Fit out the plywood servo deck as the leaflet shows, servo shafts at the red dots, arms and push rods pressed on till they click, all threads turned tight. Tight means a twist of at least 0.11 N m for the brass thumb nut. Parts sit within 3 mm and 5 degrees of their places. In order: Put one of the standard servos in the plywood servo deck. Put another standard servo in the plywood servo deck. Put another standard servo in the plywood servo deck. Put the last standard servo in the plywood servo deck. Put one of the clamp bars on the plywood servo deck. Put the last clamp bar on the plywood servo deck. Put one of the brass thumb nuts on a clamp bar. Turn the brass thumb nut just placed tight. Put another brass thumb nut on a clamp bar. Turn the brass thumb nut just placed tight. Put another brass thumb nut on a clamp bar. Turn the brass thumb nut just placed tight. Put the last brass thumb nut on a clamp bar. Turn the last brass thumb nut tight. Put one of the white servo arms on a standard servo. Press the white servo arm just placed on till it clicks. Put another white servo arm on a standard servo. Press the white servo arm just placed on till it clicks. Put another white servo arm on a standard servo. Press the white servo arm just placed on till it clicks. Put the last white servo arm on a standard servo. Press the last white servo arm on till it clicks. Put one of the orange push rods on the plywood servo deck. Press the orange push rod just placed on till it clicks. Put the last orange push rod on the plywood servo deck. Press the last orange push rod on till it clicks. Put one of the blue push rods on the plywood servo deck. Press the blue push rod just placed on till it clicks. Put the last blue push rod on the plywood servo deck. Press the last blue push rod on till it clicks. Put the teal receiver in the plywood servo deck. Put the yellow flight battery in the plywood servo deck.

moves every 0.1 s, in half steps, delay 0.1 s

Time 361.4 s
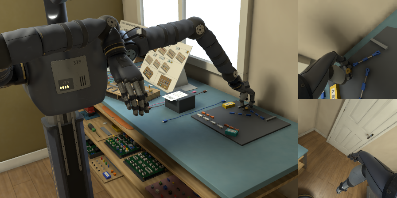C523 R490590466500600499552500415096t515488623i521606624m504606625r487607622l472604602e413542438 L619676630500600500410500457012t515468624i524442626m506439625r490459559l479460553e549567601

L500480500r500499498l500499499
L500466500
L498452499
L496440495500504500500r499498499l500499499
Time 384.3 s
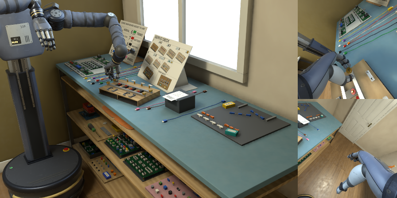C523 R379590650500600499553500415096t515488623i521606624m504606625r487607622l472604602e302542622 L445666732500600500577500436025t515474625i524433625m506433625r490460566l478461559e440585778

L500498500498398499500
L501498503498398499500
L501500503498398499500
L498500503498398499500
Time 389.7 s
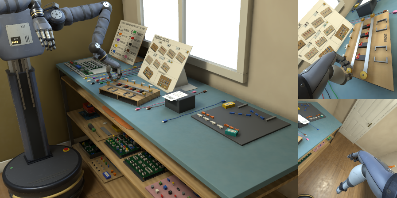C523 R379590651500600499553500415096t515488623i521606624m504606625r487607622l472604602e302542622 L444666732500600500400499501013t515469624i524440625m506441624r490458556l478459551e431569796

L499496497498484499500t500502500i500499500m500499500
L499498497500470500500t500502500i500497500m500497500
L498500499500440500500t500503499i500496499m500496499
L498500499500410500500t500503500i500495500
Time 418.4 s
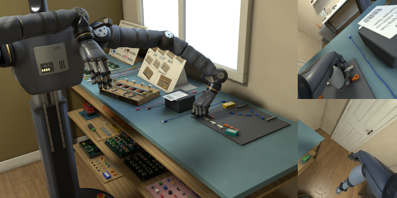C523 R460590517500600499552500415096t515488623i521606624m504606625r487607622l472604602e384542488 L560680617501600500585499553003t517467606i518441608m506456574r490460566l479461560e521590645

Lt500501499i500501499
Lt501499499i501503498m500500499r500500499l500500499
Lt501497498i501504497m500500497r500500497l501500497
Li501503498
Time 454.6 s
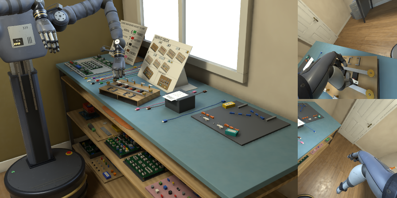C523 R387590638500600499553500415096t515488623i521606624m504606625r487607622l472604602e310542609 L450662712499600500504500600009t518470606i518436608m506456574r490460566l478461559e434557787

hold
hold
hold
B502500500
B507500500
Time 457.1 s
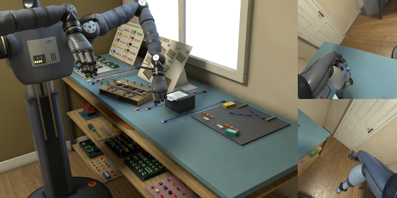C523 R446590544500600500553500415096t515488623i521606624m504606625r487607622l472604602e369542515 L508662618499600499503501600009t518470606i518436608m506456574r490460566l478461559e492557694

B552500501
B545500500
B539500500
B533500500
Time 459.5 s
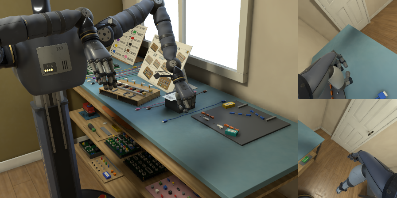C523 R464590515500600499553500415096t515488623i521606624m504606625r487607622l472604602e388542485 L538662598499600499447500585004t517467606i518439607m507457573r490460565l479461559e510549661

L546500532502430501500e516482465
L546502532500430500500e516492470
L545502534501430498500e514500481
L545500534501430498500e513504482
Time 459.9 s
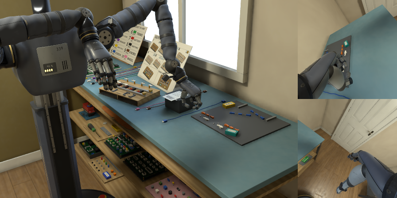C523 R464590515500600499553500415096t515488623i521606624m504606625r487607622l472604602e388542485 L548662605499600499412499547006t518469607i518437608m506457574r490460566l478461560e513545654

L545500534501430498500
L543502533502430501500
L544500531502432501500
L544502531501434498500
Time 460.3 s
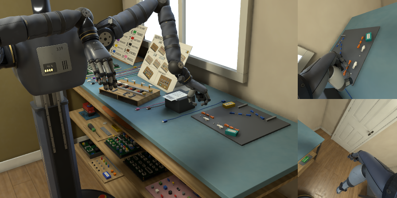C523 R464590515500600499553500415096t515488623i521606624m504606625r487607622l472604602e388542485 L558663613500600500400500496006t518469607i518437608m506457574r490460566l478461560e516547651

L541508529501436498500
L534520525500448500500
L524530519500462500500
L514538511502476501500
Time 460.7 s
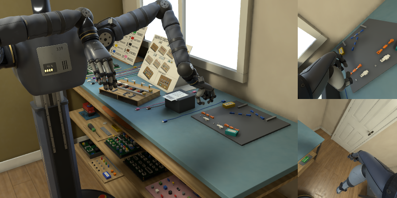C523 R464590515500600499553500415096t515488623i521606624m504606625r487607622l472604602e388542485 L567665619500600500412500453006t518469607i518437608m506457574r490460566l478461560e518555652

L507540504500488500500
L502534501
L500522500
L500510500
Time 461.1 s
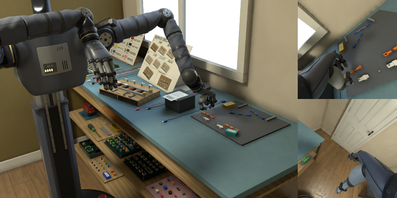C523 R465590515500600499553500415096t515488623i521606624m504606625r487607622l472604602e388542485 L569673620499600500418499443006t518469607i518437608m506457574r490460566l478461560e520565653

hold
hold
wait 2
L498506499
L499514497
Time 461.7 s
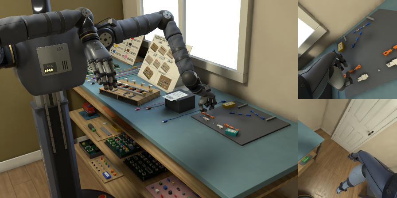C523 R464590515500600499553500415096t515488623i521606624m504606625r487607622l472604602e388542485 L569674620500600500418500443006t518469607i518437608m506457574r490460566l478461560e520567653

L499520497
L498524499
L500524500501500498500
L500520500
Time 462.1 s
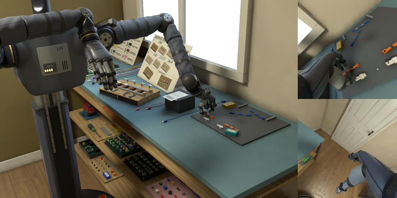C523 R465590515500600499553500415096t515488623i521606624m504606625r487607622l472604602e388542485 L568678620500600500418500443006t518469607i518437608m506457574r490460566l478461560e520571653

L500512500
L500506500
L498504499
hold
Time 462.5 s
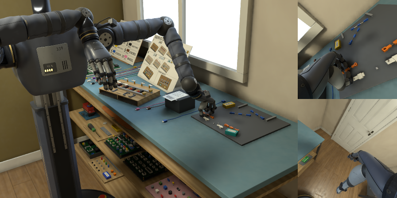C523 R464590515500600499553500415096t515488623i521606624m504606625r487607622l472604602e388542485 L569681620500600500418500443006t518469607i518437608m506457574r490460566l478461560e520574653

hold
Lt500495500i500505500
hold
hold
Li500504500
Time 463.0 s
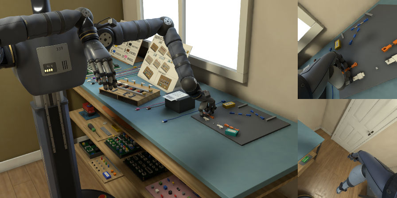C523 R464590515500600499553500415096t515488623i521606624m504606625r487607622l472604602e388542485 L569681620501600500418501443001t518465606i518441607m506457574r490460566l478461560e520574653

Li501504501
Lt500499500i501504501
Lt500501499i500500499m500500499l501500499
Lt500499498i500501498m500500497r500500497l501500497
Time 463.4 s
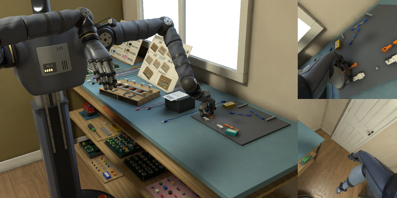C523 R464590515500600499553500415096t515488623i521606624m504606625r487607622l472604602e388542485 L569681620501600500418501443000t518464607i519444608m506457574r490460566l478461560e520574653

hold
Lt501496499i501503500m500500497r500500497
Li500503500m500500497r500500497l500500497
Lt501497499m500500497r500500497
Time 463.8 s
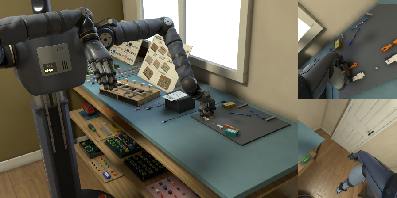C523 R464590515500600499553500415096t515488623i521606624m504606625r487607622l472604602e388542485 L569681620501600500418501443000t517464605i519444606m506457571r490460563l479461557e520574653

Li500503499m500500497r500500497
L499502502m500500497r500499497l500499498
L499498502m500500497
L504496505t500497499m500500497
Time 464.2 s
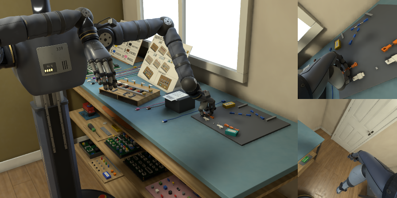C523 R464590515500600499553500415096t515488623i521606624m504606625r487607622l472604602e388542485 L569681620501600500418501443000t518464606i519444607m507456568r490460560l479461554e520574653

L512492507m500499498r499499499l500499499
L521492512
L527496517
L527502517
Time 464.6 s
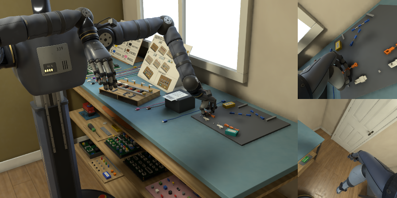C523 R464590515500600499553500415096t515488623i521606624m504606625r487607622l472604602e388542485 L571680622500600500418500443000t518464606i519444607m507456565r490459558l478459553e520573653

L522504513
L514506508
L507504504
L500504500
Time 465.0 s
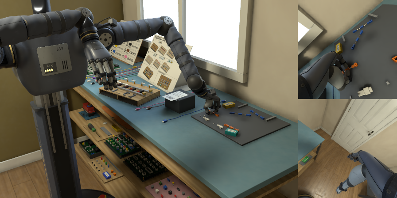C523 R465590515500600499553500415096t515488623i521606624m504606625r487607622l472604602e388542485 L576681625500600500418500443000t518464606i519444607m507456565r490459558l478459553e520574653

hold
L500502500
hold
hold
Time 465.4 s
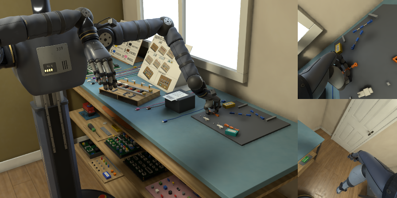C523 R464590515500600499553500415096t515488623i521606624m504606625r487607622l472604602e388542485 L576681625501600500418500443000t518464606i519444607m507456565r490459558l478459553e520574653

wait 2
Lt500498499i500502499
Lt500499500i500501500
Lt500502500i500498500
Lt500503501i500497500
Lt500504500i499495500
Lt500504501
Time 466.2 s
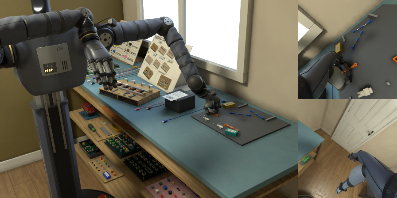C523 R464590515500600499553500415096t515488623i521606624m504606625r487607622l472604602e388542485 L576681625500600500418500443001t518465606i519443607m507456565r490459558l478459553e520574653

Lt500504501
Lt500503500i499498500
hold
Li500499501
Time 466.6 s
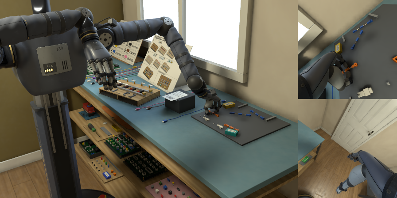C523 R464590515500600499553500415096t515488623i521606624m504606625r487607622l472604602e388542485 L576681625500600500418500443006t518469606i518439607m507456565r490459558l478459553e520574653

Li500499501
hold
Lt500499500
L500498500t500498500
L500492500
L500478500m500500501r500500501l500500501
L500460500m500501505r500502503l500501503
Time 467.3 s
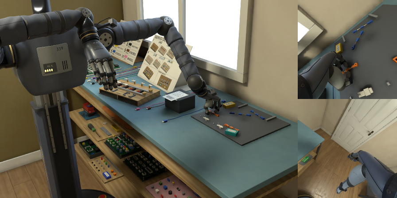C523 R465590515500600499553500415096t515488623i521606624m504606625r487607622l472604602e388542485 L576680625500600500418500443006t518468606i518438607m507456565r490459558l478459553e520574653

L500444496t500501500m500501507l500501504
L501430491i500499500m500501507r501502503l500500503
L507432476r500500502l500500502
L515444455m500500503r500500502l501500502
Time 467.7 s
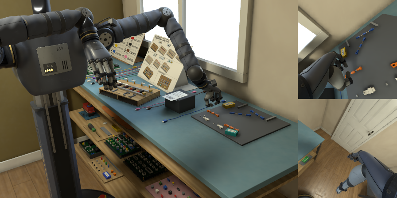C523 R464590515500600499553500415096t515488623i521606624m504606625r487607622l472604602e388542485 L576667623501600500418501443006t517469606i518438607m507457572r490461562l478460556e520563653

L524466430r500500502
L533488408r500500502
L538504399500498500500r500500502l500501501
L538512399500496500500
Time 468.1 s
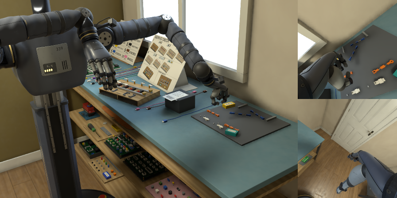C523 R464590515500600499553500415096t515488623i521606624m504606625r487607622l472604602e388542485 L581661610500600500418500443006t518469606i518437608m507457574r490461564l479460558e520572653

L532522405r500499501
L525532420r500499501l501500501
L515540444501500498500
L509544470
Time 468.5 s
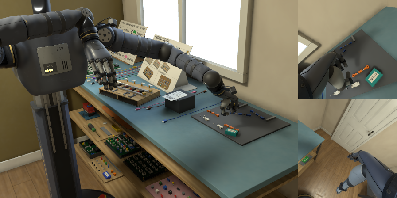C523 R465590515500600499553500415096t515488623i521606624m504606625r487607622l472604602e388542485 L588666589499600500419499442006t518469606i518437608m507457574r490460565l479461559e521603641

L505540489
L501530498
L500518500
hold
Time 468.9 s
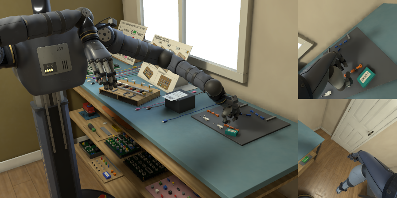C523 R465590515500600499553500415096t515488623i521606624m504606625r487607622l472604602e388542485 L589674586500600500419500442006t518469606i518437608m507457574r490460566l479461560e520609635

hold
hold
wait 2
L500506500
L500512500
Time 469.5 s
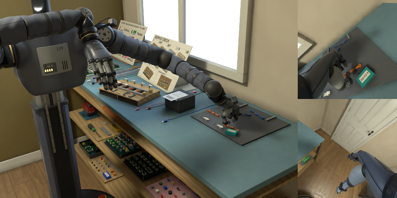C523 R465590515500600499553500415096t515488623i521606624m504606625r487607622l472604602e388542485 L589674586500600500419500442006t518469606i518437608m507457574r490460566l479461560e520610634

L497520501
L499524502500498500500
L499522502
L500518500
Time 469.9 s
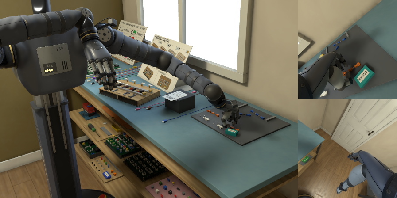C523 R464590515500600499553500415096t515488623i521606624m504606625r487607622l472604602e388542485 L589679586500600500419500441006t518469606i518437608m507457574r490460566l479461560e519611633

L500512500
L500506500
Lt500500501
hold
Li499500501
hold
L498502499t500496500i500503501
Lt500495500i500505501
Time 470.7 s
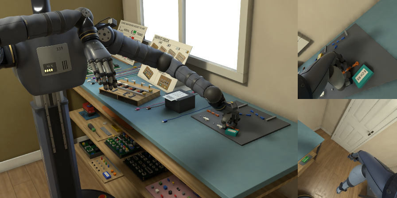C523 R464590515500600499553500415096t515488623i521606624m504606625r487607622l472604602e388542485 L589681586500600500419500441006t517469607i518438608m507457574r490460566l479461560e519613633

Li501505500
Li501505500
Li501505500
Lt500501500i500502500
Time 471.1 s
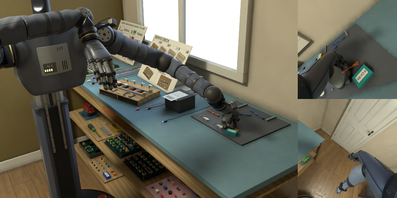C523 R464590515500600499553500415096t515488623i521606624m504606625r487607622l472604602e388542485 L589681586500600500419500441000t518464607i519442608m507457574r490460566l479461560e519613633

Lt500501499i500501499m500500499
Lt500498497i500502498m500500497r500500497l500500497
hold
Lt501496498i501503499m500500497r500500497
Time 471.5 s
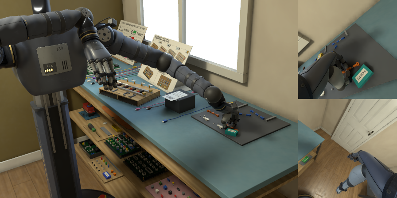C523 R464590515500600499553500415096t515488623i521606624m504606625r487607622l472604602e388542485 L589681586500600500419500441000t517465606i519444607m507457574r490460566l479461560e519613633

Lt501497500m500500497r500500497l500500498
Li500503500m500500497r500500497l501500498
Lm500500497l501499498
Lm500500497r500499497l500499498
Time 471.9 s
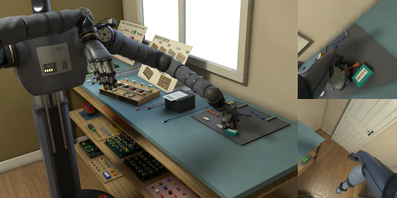C523 R464590515500600499553500415096t515488623i521606624m504606625r487607622l472604602e388542485 L589681586500600500419500441000t518464606i519445607m507457569r490460561l479460556e519613633

L502498501t500497499m500500497l500500498
L503496502
L510494506i500504499m500499498r500499499l500499498
L517492510
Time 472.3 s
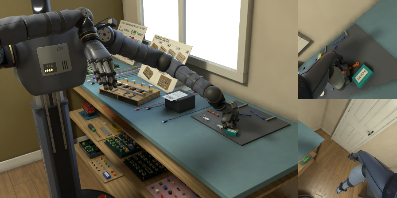C523 R464590515500600499553500415096t515488623i521606624m504606625r487607622l472604602e388542485 L589681586500600500419500441000t518464606i519445608m507457566r490459558l479460553e519613633

L524494515
L527496517t501496499i501504498r499499499
L526502516
L518506513
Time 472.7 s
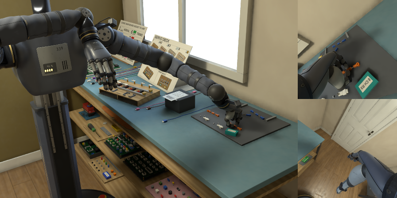C523 R464590515500600499553500415096t515488623i521606624m504606625r487607622l472604602e388542485 L594680589500600500419500441000t518464606i519445608m507456564r490458558l478459552e519612632

L510506506
L503504502
hold
hold
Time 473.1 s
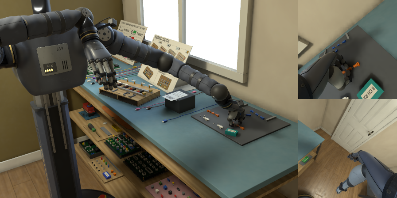C523 R464590515500600499553500415096t515488623i521606624m504606625r487607622l472604602e388542485 L597681591500600500419500441000t518464607i519445608m507456564r490458557l478459552e519612631

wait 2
Lt500497498i500503498
Lt500499500i500501500
Lt500501500i500499500
Lt500502500i500498500
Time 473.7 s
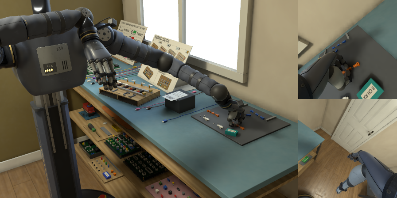C523 R464590515500600499553500415096t515488623i521606624m504606625r487607622l472604602e388542485 L597681591500600500419500441000t518464606i519445608m507456564r490458557l478459552e519612631

Lt500504501i500496500
Lt500505501i499495500
Lt500505500i499492500m500501504r500501504l500500502
Lt500505500i499493500m500500506l500500503
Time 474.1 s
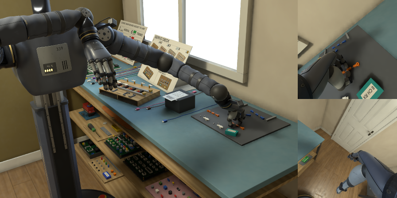C523 R464590515500600499553500415096t515488623i521606624m504606625r487607622l472604602e388542485 L597681591500600500419500441003t518468607i519442608m507456564r490458557l478459552e519612631

Li499494500m500500506l500501503
Li499498500m499500506r500500502l501503504
Lt500499500r500501505l501502505
Lt500496499i500504499m500500501r500501503l501501503
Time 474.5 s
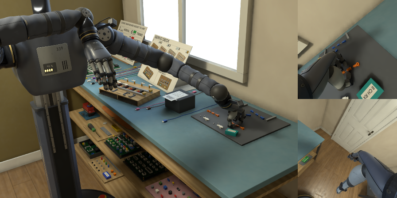C523 R464590515500600499553500415096t515488623i521606624m504606625r487607622l472604602e388542485 L597681591500600500419500441011t518472606i518435607m507456571r490459561l478460555e519612631

Li501505499m500500497r500500499l500499498
Ll501500497
L500494500t500501501i500498501m500500502r500500502l500500502
L500484500t500502501r500500502l500500502
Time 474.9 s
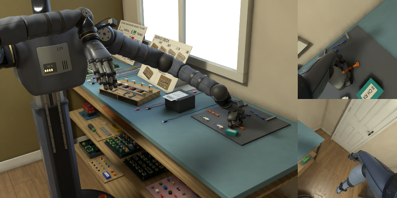C523 R465590515500600499553500415096t515488623i521606624m504606625r487607622l472604602e388542485 L597681591500600500419500441006t518469606i518439607m506456571r490459563l479461557e519612631

L500466500i499497501m500500502r500500502l500500503
L497450501m500500501r500500502
L493436500m500500501
L483432497500502500500r500500501
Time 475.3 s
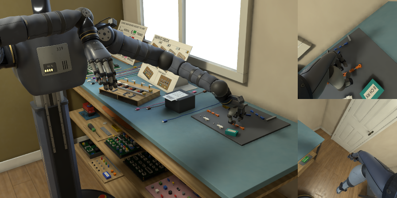C523 R465590515500600499553500415096t515488623i521606624m504606625r487607622l472604602e388542485 L597674591500600500419500441008t518470607i518436608m506457573r490460565l479461559e520610633

L464444494500504500500
L443464489502506501500e501464538
L435496488501508503500
L435522488499508502500
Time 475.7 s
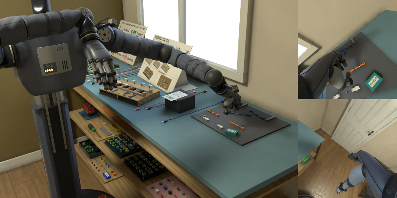C523 R464590515500600499553500415096t515488623i521606624m504606625r487607622l472604602e388542485 L589663590501600500418501443008t518470607i518436608m506457574r490460566l479461559e521603640

L452538490499506502500
L473540495500504500500
L488536497
L495526497
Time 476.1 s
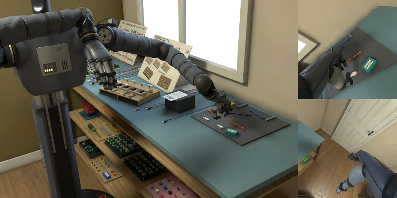C523 R464590515500600499553500415096t515488623i521606624m504606625r487607622l472604602e388542485 L579669588500600500415500447008t518470607i518436608m506457574r490460566l479461559e520602644

L498512499
hold
hold
hold
hold
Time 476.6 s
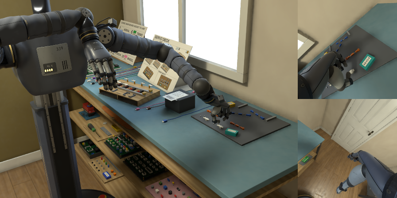C523 R464590515500600499553500415096t515488623i521606624m504606625r487607622l472604602e388542485 L578673587500600500415500447008t518470607i518436608m506457574r490460566l479461559e519604643

L499508502
L499516502
L499524502
L500530500499502502500
L500530500
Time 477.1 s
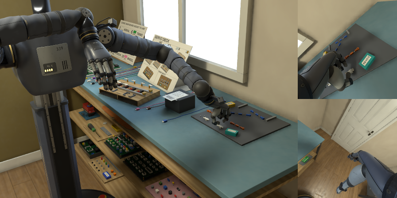C523 R464590515500600499553500415096t515488623i521606624m504606625r487607622l472604602e388542485 L578676588500600500415500447008t518470607i518436608m506457574r490460566l479461559e519606643

L500524500
L500514500
L500508500
hold
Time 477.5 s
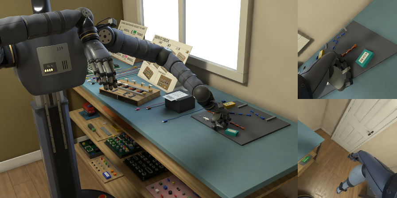C523 R465590515500600499553500415096t515488623i521606624m504606625r487607622l472604602e388542485 L578681588499600500415499448008t518470607i518436607m506457574r490460566l479461559e518608642

hold
hold
Lt500495500i500504501
hold
Li500504501
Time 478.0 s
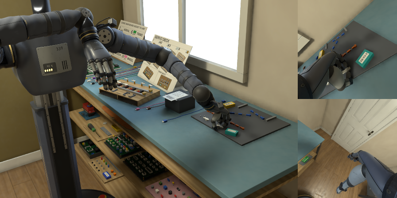C523 R464590515500600499553500415096t515488623i521606624m504606625r487607622l472604602e388542485 L579681588500600500415500448006t518468606i518438607m506457574r490460566l479461559e518609642

Lt500502500i501505501
hold
Li500505500
Li500505500
